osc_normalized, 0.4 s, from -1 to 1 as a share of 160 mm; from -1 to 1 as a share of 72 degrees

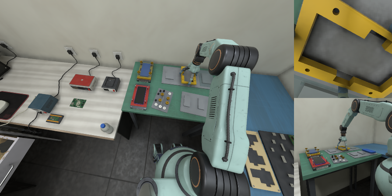R 605 -151 856, 0 0 -100, 99 -17 0, 134, tips 0 -74 148, 66 37 148, -65 38 147. Base. Camera 39 209 1503, 49 0 -87, -1 -100 0

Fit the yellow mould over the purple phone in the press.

[-0.205, 0.424, 0.177, 0.000, 0.000, 0.000, -0.59, 0.000, 0.000, 0.000, 0.000, 0.000, 0.000, 0.000, 0.000, 0.000, 0.000, 0.000, 0.000]
